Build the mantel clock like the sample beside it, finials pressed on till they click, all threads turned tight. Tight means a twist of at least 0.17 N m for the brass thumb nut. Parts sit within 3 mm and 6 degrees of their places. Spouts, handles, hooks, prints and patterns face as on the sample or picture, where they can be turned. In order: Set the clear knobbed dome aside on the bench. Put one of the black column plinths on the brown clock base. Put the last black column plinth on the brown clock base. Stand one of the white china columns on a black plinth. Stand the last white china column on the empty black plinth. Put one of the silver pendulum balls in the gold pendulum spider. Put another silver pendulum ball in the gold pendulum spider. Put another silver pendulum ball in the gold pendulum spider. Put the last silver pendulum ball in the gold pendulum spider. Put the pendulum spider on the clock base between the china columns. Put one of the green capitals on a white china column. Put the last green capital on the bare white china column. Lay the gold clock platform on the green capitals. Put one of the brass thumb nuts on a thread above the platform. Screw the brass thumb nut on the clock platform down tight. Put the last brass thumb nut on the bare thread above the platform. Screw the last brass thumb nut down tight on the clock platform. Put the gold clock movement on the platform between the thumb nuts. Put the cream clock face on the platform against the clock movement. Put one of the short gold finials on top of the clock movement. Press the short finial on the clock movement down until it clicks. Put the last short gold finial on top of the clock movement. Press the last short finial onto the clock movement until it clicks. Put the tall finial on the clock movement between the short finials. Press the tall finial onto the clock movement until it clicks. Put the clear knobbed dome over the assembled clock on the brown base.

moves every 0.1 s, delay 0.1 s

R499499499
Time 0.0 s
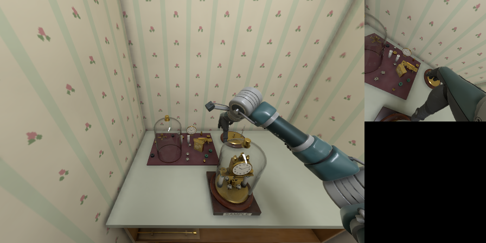C531 R539583366500600500510500600096t515488623i521606624m504606625r487607622l472604602e593567288 E506531

R498496501
R497491503
R494483507
R493476511
R491469515
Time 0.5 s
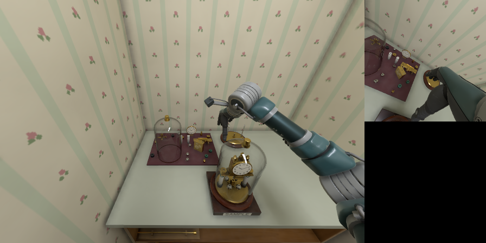C531 R538578368500600500510500600096t515488623i521606624m504606625r487607622l472604602e591565289 E506531

R490464518
R490463518
R491467516
R493474512
R494481509
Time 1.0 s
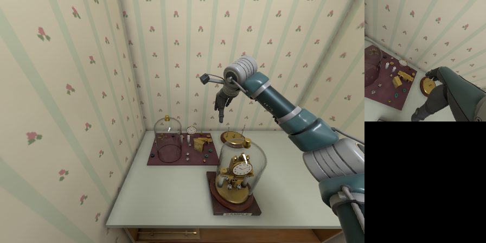C531 R534562377500600500510500600096t515488623i521606624m504606625r487607622l472604602e582555297 E506531

R496488505
hold
hold
hold
hold
hold
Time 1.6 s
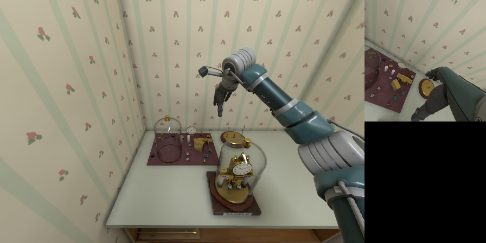C531 R533558379500600500510500600096t515488623i521606624m504606625r487607622l472604602e578551299 E506531

R498499498
R497499498
hold
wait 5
R499500499e501500500
Re501499500
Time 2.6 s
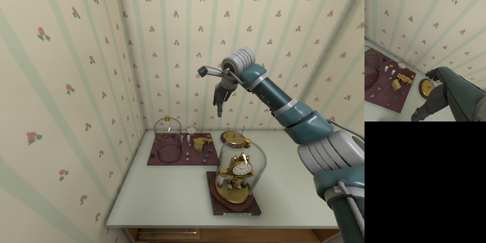C531 R533558379500600500510500600096t515488623i521606624m504606625r487607622l472604602e578551299 E506531

Re503497499
Re503497499
Re503496499
hold
Re503496499
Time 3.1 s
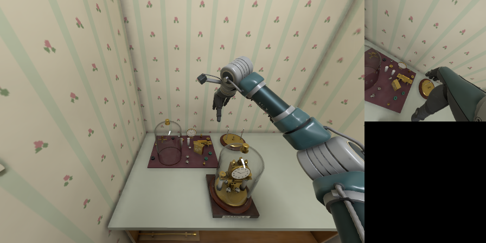C531 R533564379500600500510500600096t515488623i521606624m504606625r487607622l472604602e579556299 E506531

Re504492498
Re506490497
Re505492497
R498501498e503492498
Re504492497
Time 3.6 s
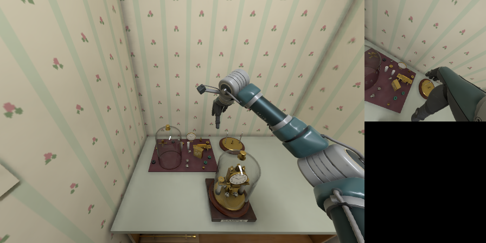C531 R533573379500600500510500600096t515488623i521606624m504606625r487607622l472604602e581561298 E506531

Re503491497
R499500499e503490497
Re503489497
Re503489497
Re503490497
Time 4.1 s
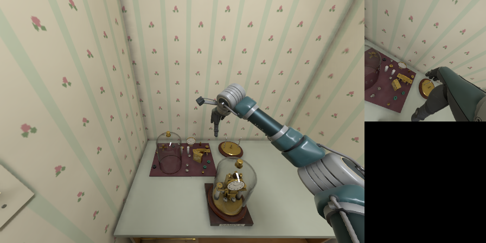C531 R532585379500600500510500600096t515488623i521606624m504606625r487607622l472604602e583567296 E506531

Re502492497
Re502491497
Re502490497
Re502490497
Re501490497
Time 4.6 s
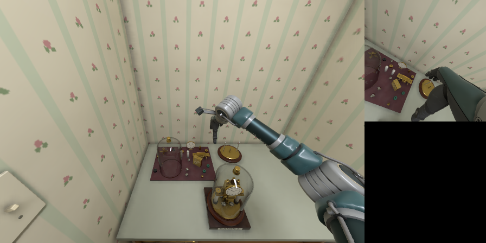C531 R533594379500600500510500600096t515488623i521606624m504606625r487607622l472604602e584572294 E506531

Re501489497
Re501489497
Re501489497
R499499498e501489497
Re500489497
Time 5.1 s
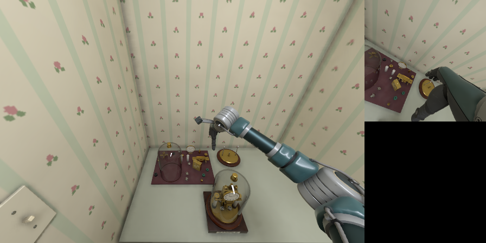C531 R532605379500600500510500600096t515488623i521606624m504606625r487607622l472604602e585577293 E506531

Re500489497
Re500489498
Re499491498
R499499499
Re499494499
